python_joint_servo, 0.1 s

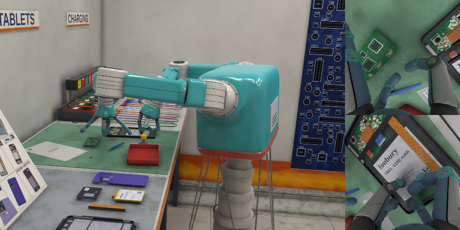R joints 92 21 -77 107 65 -84 -94, 408 48 820, 35 13 -93, -88 -31 -37, 5, tips 0 0 123, 19 0 91, 0 19 91, -19 0 91. L joints 92 51 -83 94 -83 81 -9, 502 182 828, 0 0 -100, 34 -94 0, 14, tips 0 14 111, 96 0 109, 0 -14 111, -96 0 109. Torso joints 318. Base. Camera -283 1464 1303, 35 -90 -25, -93 -38 4
right.servo_j([1.605, 0.370, -1.352, 1.860, 1.138, -1.464, -1.644])
right.gripper.move(0.005)
right.move_thumb(0.000, 0.000, 0.123)
right.move_index(0.019, 0.000, 0.091)
right.move_middle(0.000, 0.019, 0.091)
right.move_ring(-0.019, 0.000, 0.091)
left.servo_j([1.609, 0.890, -1.456, 1.633, -1.455, 1.406, -0.163])
left.gripper.move(0.014)
left.move_thumb(0.000, 0.014, 0.111)
left.move_index(0.096, 0.000, 0.109)
left.move_middle(0.000, -0.014, 0.111)
left.move_ring(-0.096, 0.000, 0.109)
torso.move(0.318)
base.move(0.000, 0.000, 0.000)

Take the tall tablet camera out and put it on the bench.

right.servo_j([1.586, 0.363, -1.373, 1.846, 1.132, -1.452, -1.651])
right.gripper.move(0.008)
right.move_thumb(0.000, -0.002, 0.125)
right.move_index(0.019, 0.000, 0.092)
right.move_middle(0.000, 0.020, 0.091)
right.move_ring(-0.019, 0.000, 0.092)
left.servo_j([1.643, 0.750, -1.472, 1.507, -1.443, 1.403, -0.147])
left.move_index(0.095, 0.000, 0.109)
left.move_ring(-0.095, 0.000, 0.109)
torso.move(0.320)
